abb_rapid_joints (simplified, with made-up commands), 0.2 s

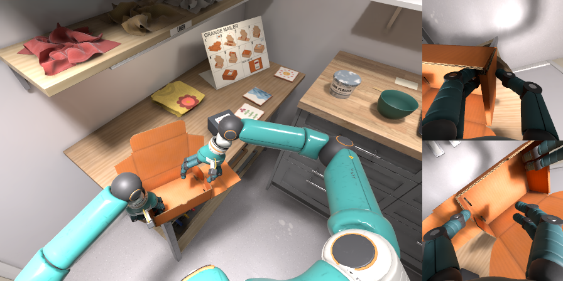R joints 61 64 -44 107 88 -72 -10, 479 -163 914, 12 43 -90, 46 78 43, 77, tips 0 -49 145, 12 47 147, -12 45 146. L joints 70 31 -53 98 62 -95 -21, 463 24 853, 8 -10 -99, 4 99 -10, 9, tips 0 13 144, 12 -13 146, -12 -13 145. Torso joints 466. Base. Camera 105 20 1582, 55 -35 -76, -52 -86 2
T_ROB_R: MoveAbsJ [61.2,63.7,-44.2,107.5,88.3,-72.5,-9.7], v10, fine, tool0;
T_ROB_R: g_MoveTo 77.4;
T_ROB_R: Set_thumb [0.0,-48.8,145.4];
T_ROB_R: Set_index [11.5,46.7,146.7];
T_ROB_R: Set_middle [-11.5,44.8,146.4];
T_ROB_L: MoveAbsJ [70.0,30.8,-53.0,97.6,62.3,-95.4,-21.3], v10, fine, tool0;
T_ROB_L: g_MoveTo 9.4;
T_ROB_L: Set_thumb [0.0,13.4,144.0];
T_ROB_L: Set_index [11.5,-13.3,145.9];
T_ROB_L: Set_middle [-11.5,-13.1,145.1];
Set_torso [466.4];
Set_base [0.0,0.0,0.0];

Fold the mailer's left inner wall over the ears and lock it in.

T_ROB_R: MoveAbsJ [55.4,68.3,-40.5,109.0,92.3,-68.5,-8.2], v150, fine, tool0;
T_ROB_R: g_MoveTo 68.2;
T_ROB_R: Set_thumb [0.0,-42.8,145.4];
T_ROB_R: Set_index [11.5,41.7,146.7];
T_ROB_R: Set_middle [-11.5,39.7,146.4];
T_ROB_L: MoveAbsJ [73.9,31.2,-51.9,97.8,66.1,-98.3,-26.5], v200, fine, tool0;
T_ROB_L: g_MoveTo 28.2;
T_ROB_L: Set_thumb [0.0,21.4,145.0];
T_ROB_L: Set_index [11.5,-22.3,145.9];
T_ROB_L: Set_middle [-11.5,-19.1,146.1];
Set_base [0.0,-0.1,0.0];
